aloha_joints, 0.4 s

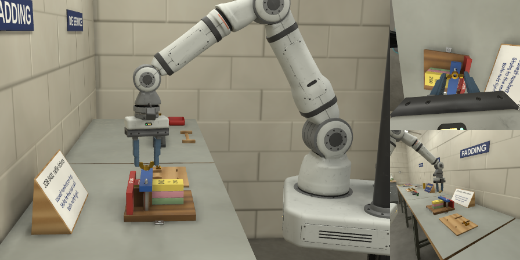R joints -19 23 104 0 52 -99, 540 171 160, 1 1 -100, 88 48 1, 43. Torso joints 513. Base. Camera 187 1342 502, 18 -96 -20, -98 -19 1
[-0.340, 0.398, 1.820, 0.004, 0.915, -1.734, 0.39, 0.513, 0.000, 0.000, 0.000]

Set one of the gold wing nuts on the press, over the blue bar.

[-0.343, 0.409, 1.826, 0.000, 0.898, -1.732, 0.30, 0.513, 0.000, 0.000, 0.000]
